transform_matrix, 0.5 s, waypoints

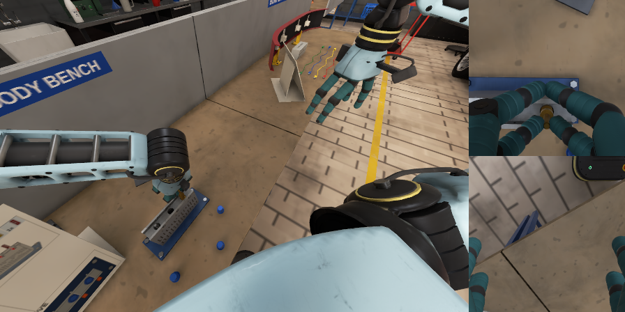R 314 -421 328, 0 0 -100, 0 100 0, 112, tips 19 -66 131, 19 66 131, -19 66 131, -19 -66 131. L 384 31 152, 30 18 -94, 51 -86 0, 0, tips 19 5 131, 19 -8 131, -19 -10 131, -19 10 131. Base. Camera 119 -35 569, 55 -27 -79, -45 -90 0
right matrix: -1.000 0.000 -0.002 0.314 0.000 1.000 0.002 -0.421 0.002 0.002 -1.000 0.328; gripper: 0.112; thumb: 0.019 -0.066 0.131; index: 0.019 0.066 0.131; middle: -0.019 0.066 0.131; ring: -0.019 -0.066 0.131
left matrix: 0.810 0.506 0.296 0.384 0.475 -0.862 0.175 0.031 0.344 -0.002 -0.939 0.152; gripper: 0.000; thumb: 0.019 0.005 0.131; index: 0.019 -0.008 0.131; middle: -0.019 -0.010 0.131; ring: -0.019 0.010 0.131
base: 0.000 0.000 0.000

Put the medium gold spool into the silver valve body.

right matrix: -1.000 0.000 -0.001 0.314 0.000 1.000 0.001 -0.420 0.001 0.001 -1.000 0.328
left matrix: 0.810 0.506 0.297 0.385 0.477 -0.863 0.167 0.031 0.341 0.007 -0.940 0.114; thumb: 0.019 0.003 0.130; index: 0.019 -0.005 0.129; middle: -0.019 -0.005 0.129; ring: -0.019 0.005 0.129
base: 0.000 0.000 -0.001
